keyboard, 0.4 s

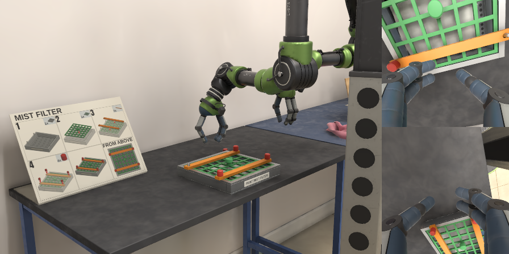R 345 398 1713, 0 100 0, 46 0 -89, 32, tips 0 -25 145, 12 24 147, -12 24 146. L 64 439 1622, -1 100 -1, -93 -1 -38, 31, tips 0 25 146, 12 -23 146, -12 -23 146. Base. Camera 559, -1 24 97, 100 3 0

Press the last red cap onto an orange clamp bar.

R> x1 L> d29 f6 w89 e4 x1
